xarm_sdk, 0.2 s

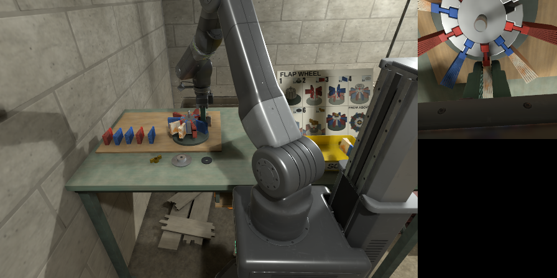R 280 -483 98, 0 0 -100, 1 -100 0, 11. Base. Camera 214 399 558, 4 -84 -54, -100 -3 -3
arm.set_servo_cartesian([279.8, -483.3, 98.0, 179.9, 0.1, 0.4])
arm.set_gripper_position(85)
base.move(0.0, 0.0, 0.0)

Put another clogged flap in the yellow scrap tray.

arm.set_servo_cartesian([279.9, -483.2, 134.7, 179.8, -0.1, 0.3])
arm.set_gripper_position(0)
base.move(-0.1, 0.0, 0.0)
